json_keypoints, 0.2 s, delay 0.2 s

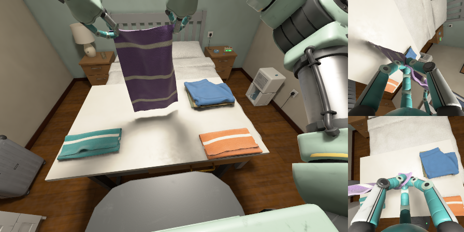R 654 -98 1297, 63 3 -77, -50 -74 -44, 0, tips 0 -7 147, -3 7 143, -9 1 148. L 650 130 1290, 57 -29 -77, 80 1 60, 0, tips 0 9 147, 0 -7 145, -8 -3 147. Base. Head -8 48. Camera 105 -11 1432, 66 -9 -75, -14 -99 0
{"right": {"points": [578.5, -102.5, 1389.5, 659.4, -91.0, 1301.1, 649.3, -105.9, 1292.2], "thumb": [0.0, -7.1, 147.2], "index": [-2.6, 7.0, 142.9], "middle": [-8.8, 1.2, 148.0]}, "left": {"points": [581.5, 164.7, 1381.9, 658.5, 129.8, 1296.1, 642.1, 129.7, 1283.9], "thumb": [0.0, 8.6, 147.4], "index": [-0.4, -7.0, 145.4], "middle": [-8.5, -3.1, 147.5]}, "base": [0.0, 0.0, 0.000], "head": [-0.141, 0.836]}

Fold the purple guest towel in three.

{"right": {"points": [582.4, -99.3, 1388.6, 673.4, -77.3, 1307.4, 639.3, -121.4, 1280.7], "thumb": [0.0, 23.3, 125.9], "index": [-25.3, -14.8, 118.0], "middle": [29.4, -16.8, 113.2]}, "left": {"points": [584.7, 164.4, 1386.1, 680.5, 134.0, 1313.7, 632.2, 133.9, 1275.8], "thumb": [0.0, -21.6, 125.9], "index": [-28.6, 16.1, 114.7], "middle": [27.0, 15.8, 114.4]}, "base": [0.0, 0.1, 0.000], "head": [-0.142, 0.836]}
